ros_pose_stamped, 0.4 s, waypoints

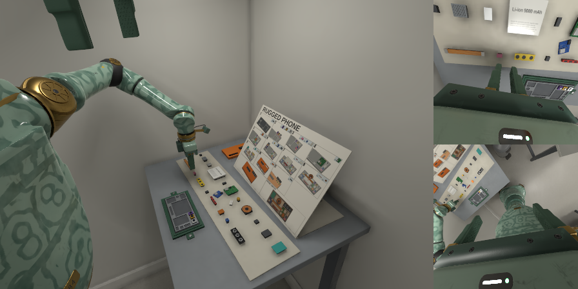R 344 54 598, 0 0 -100, 0 -100 0, 110. L 290 538 76, -1 -1 -100, 36 -93 1, 20. Base. Camera 479 -217 603, -9 86 -50, 100 5 -8
right_pose: {position: {x: 0.3440, y: 0.0544, z: 0.5977}, orientation: {x: 1.000, y: 0.001, z: -0.001, w: 0.000}}
right_gripper: {position: 0.1100}
left_pose: {position: {x: 0.2902, y: 0.5384, z: 0.0760}, orientation: {x: 0.984, y: 0.181, z: -0.005, w: 0.006}}
left_gripper: {position: 0.0199}
base: {forward: 0.0000, left: 0.0000, turn_left: 0.000}

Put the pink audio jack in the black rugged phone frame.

right_pose: {position: {x: 0.3442, y: 0.0542, z: 0.5977}, orientation: {x: 1.000, y: 0.001, z: -0.001, w: 0.001}}
left_pose: {position: {x: 0.2906, y: 0.5560, z: 0.0704}, orientation: {x: 0.968, y: 0.250, z: -0.004, w: 0.003}}
base: {forward: -0.0001, left: 0.0000, turn_left: 0.000}
